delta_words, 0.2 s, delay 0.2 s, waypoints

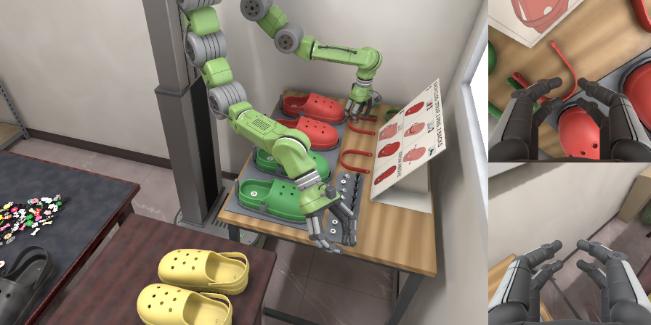R 204 696 500, 43 61 -66, -87 8 -49, 21, tips 18 -19 147, 18 19 147, -18 19 147, -18 -19 147. L 439 841 1231, 1 100 0, -84 0 -54, 22, tips 18 19 146, 18 -19 146, -18 -19 147, -18 19 147. Base. Camera 898, -2 66 75, 100 3 0

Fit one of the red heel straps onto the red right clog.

R right 0 open 1t500500500i500500500m500500500r500500500 L left 6 down 24 near 2 tipleft 1 close 1t500500500i500501500m500500500r500500500 B500500500
